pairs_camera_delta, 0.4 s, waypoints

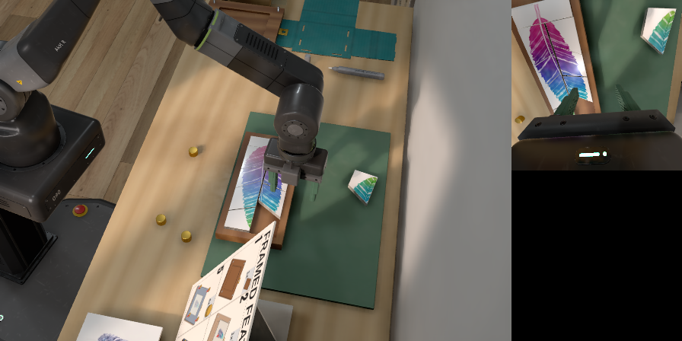R 75 38 1217, 1 59 81, 96 23 -18, 69. Base. Camera 1039, 0 -63 -77

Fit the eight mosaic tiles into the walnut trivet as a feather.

position x=+149 y=-37 z=+47 rotation rx=+4.6 ry=+6.0 rz=+4.5 | base forward=+0 left=+0 turn_left=+0.0
